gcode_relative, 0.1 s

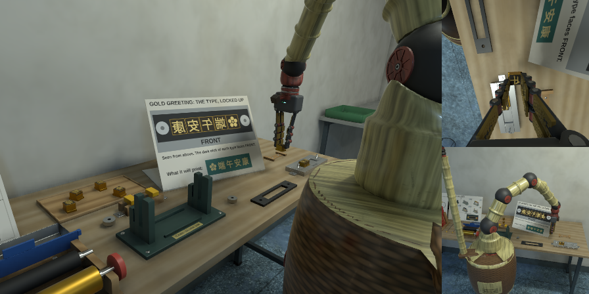R 389 -539 919, 0 1 -100, 96 -28 0, 23. Base. Camera 95 528 1229, 44 -85 -30, -88 -48 6

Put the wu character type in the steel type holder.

G91 G1 X-14.4 Y-22.4 Z-4.8 A0.1 B-0.2 C0.7 S13.5
